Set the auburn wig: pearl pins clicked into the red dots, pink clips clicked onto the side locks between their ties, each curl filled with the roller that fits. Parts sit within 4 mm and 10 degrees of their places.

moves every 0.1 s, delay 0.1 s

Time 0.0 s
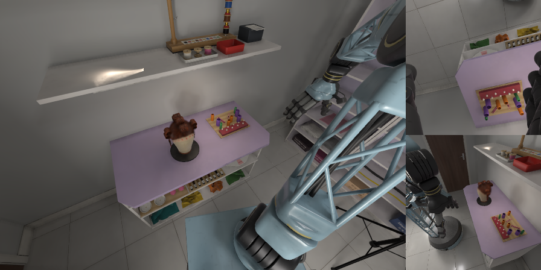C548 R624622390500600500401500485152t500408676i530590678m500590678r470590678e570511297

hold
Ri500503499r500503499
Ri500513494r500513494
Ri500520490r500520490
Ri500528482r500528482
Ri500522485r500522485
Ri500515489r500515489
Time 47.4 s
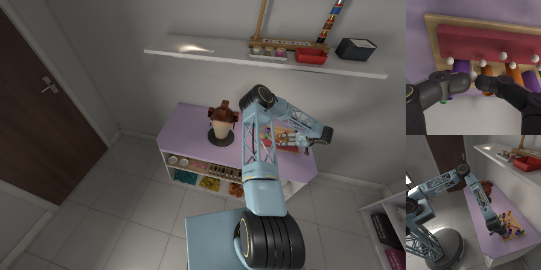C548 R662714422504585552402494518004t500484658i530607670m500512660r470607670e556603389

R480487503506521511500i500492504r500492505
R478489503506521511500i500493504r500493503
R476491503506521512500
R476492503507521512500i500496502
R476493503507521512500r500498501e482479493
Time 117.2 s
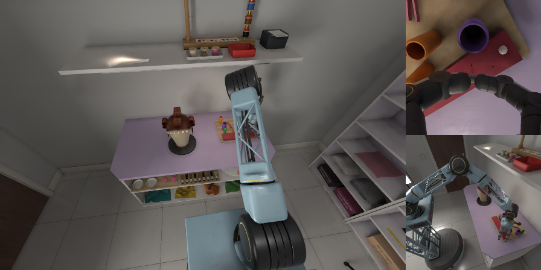C548 R583717458500600500585501448004t500484658i530609669m500511660r470612667e535578381

R489473493503508510500i500494503r500493505
R481470489504511513500i500494504r500492505
R473468485504514516500i500494504r500494503
R465468482503515519500i500494503r500500499e521462475
R462471480502515521500i500498501r500499500e523465475
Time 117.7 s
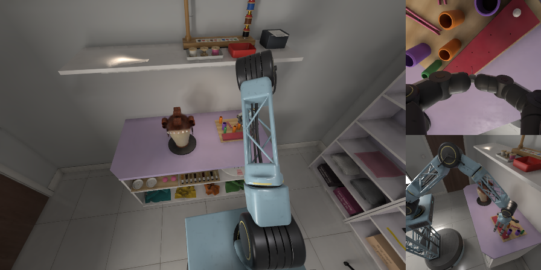C548 R573701453478597510570522433004t500484658i530603673m500511660r470601674e541562372

R460475478502515522500r500496502
R458477477501515522500i500499500
R456480477499514523500
R455483477498513523500
R455487477498512523500i500497501r500498501
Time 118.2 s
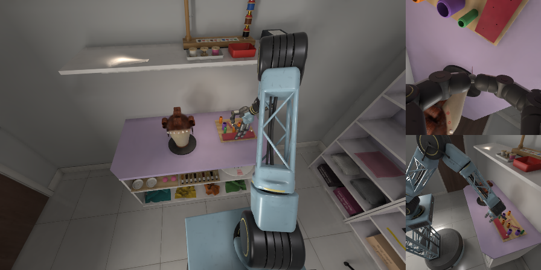C548 R549689442447582522535545418004t500484658i530599675m500511660r470598675e551545360

R454490475497511524500
R453493476496511524500i500496501
R452496477496510524500
R452499477495509525500
R452502478494508525500
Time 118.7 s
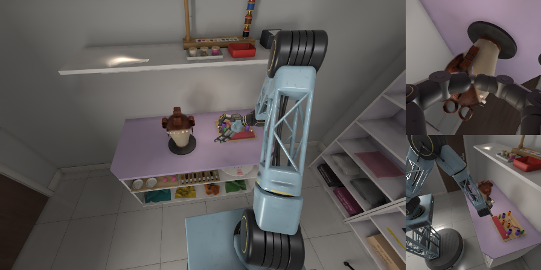C548 R523684429423555532497547412004t500484658i530594676m500511660r470596676e558542356

R450505480493506525500
R450507481494505525500
R453508486494504524500
R457508492494503522500
R464507497495502518500
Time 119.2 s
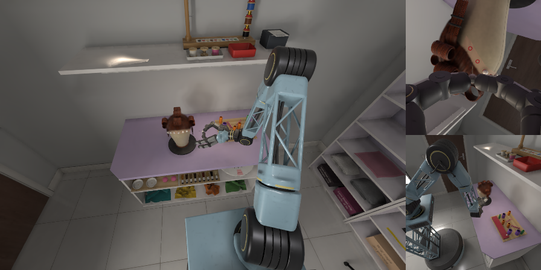C548 R496686420410522537470528409004t500484658i530594676m500511660r470596676e563556366

R473506501496501513500
R485503502498501508500
hold
hold
hold
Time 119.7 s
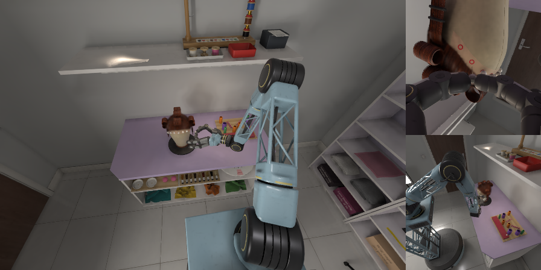C548 R487687420408509538464518409004t500484658i530594676m500511660r470596676e564568374

hold
R498501501
R496501502501499501500
R495501503501499502500
R495501503501500502500
R495501502
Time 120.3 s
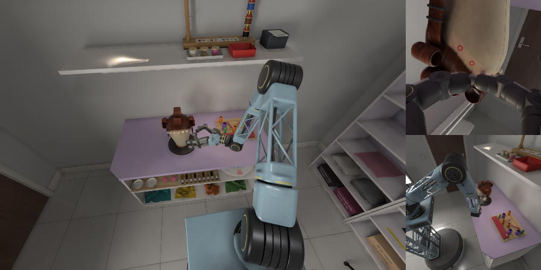C548 R485688421408507537464518408004t500484658i530594676m500511660r470596676e564569375

R495501502
R497500501
R498500500
R498500500
R498500501
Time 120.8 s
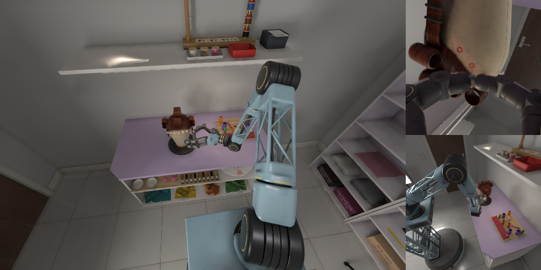C548 R483688422408506538464519409004t500484658i530594676m500511660r470596676e563571376

hold
R499500500
R499500500
R498500501
R497500502
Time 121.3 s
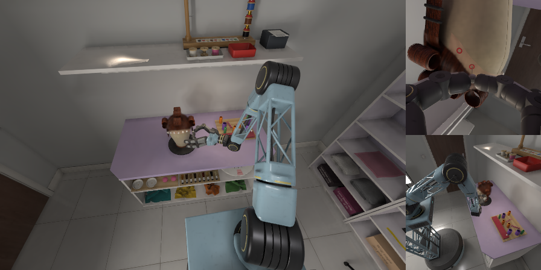C548 R483688422408506538464519409004t500484658i530594676m500511660r470596676e563571376

R496500501
hold
R499500500
hold
hold
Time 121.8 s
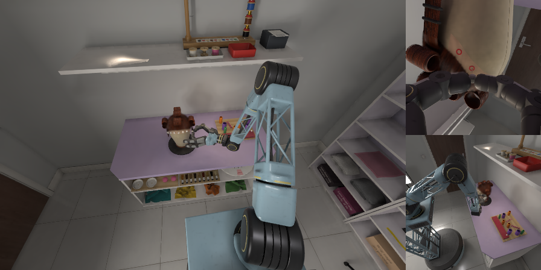C548 R481688423408506538464519409004t500485658i530594676m500511660r470596676e562571376

hold
R498500501
R496500502
R494500502
R494500502
R494501503
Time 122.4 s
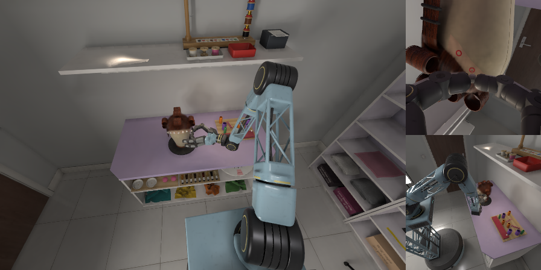C548 R480688423408506538464519409004t500485658i530594676m500511660r470596676e561571376

R494501503
R493500503
R492500503
R491501503
R491501503
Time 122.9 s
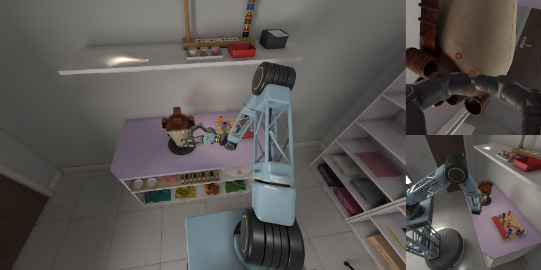C548 R477688425408506538464519409004t500485658i530594676m500512660r470596676e560572377

R492500503
R492500503
hold
hold
R499500500
hold
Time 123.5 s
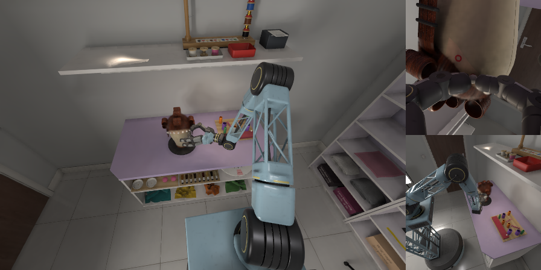C548 R476689425408506538464519409004t500485657i530594676m500512659r470596676e558572377

hold
hold
R500500500
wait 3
Rm500490496
R498500501t500503498m500495498
R495500501t500499500m500499500
R494500502m500501500
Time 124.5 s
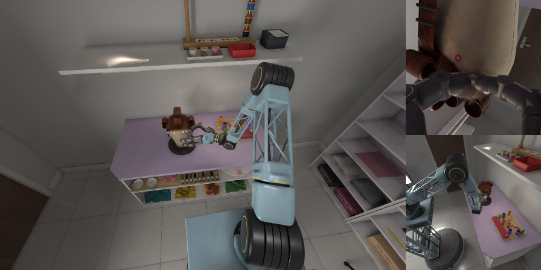C548 R476689425408506538464519409004t500485658i530594676m500512660r470596676e559572377

Rt500499500
Rt500499500m500502500
Rt500498500i500502499m500503500r500502499
Rt500496500m500504500
Rt500495501m500504501
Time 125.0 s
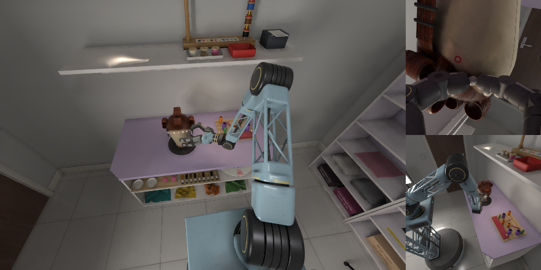C548 R475689426408506538464519409009t500483657i530595676m500515660r470597676e558572377

Rm500502501
Rt500499500i500507497r500507496
R508500499499500498500i500514493r500513492
R521500497497501496500t500501500r500513492
R535500500495501492500i500514491r500515490
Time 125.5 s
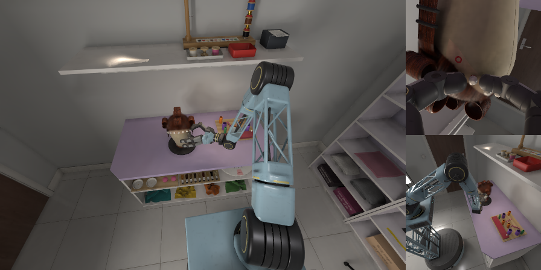C548 R477689425408509538464518408015t500480657i530604671m500517661r470606671e558571377

R544503506493501487500i500513491r500513491
R551505512492501483500i500512491r500511491
R557506515491502481500i500509493r500508494
R560507517491502481500i500506495
R559508518490502481500i500504497
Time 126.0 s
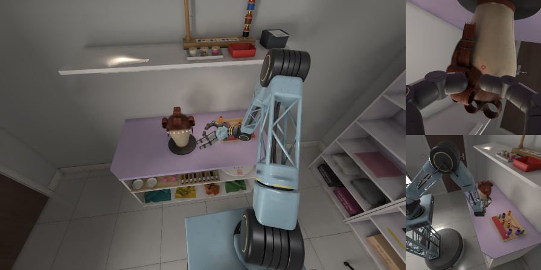C548 R504692430415538537466515407014t500480658i530621660m500517661r470623659e560557368

R559510519490502480500i500503498r500501499
R558510519490502479500
R558510520490502480500
R558510521490502480500
R557511520490502480500
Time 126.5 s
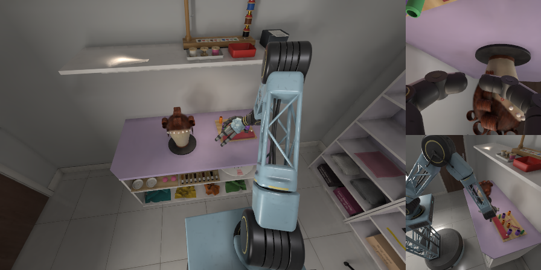C548 R537698440435570530467509406014t500480658i530625657m500517661r470624657e557551363

R556512521490502479500
R556513521490502479500
R556514521490502480500
R556515521491502480500
R556516522491502479500
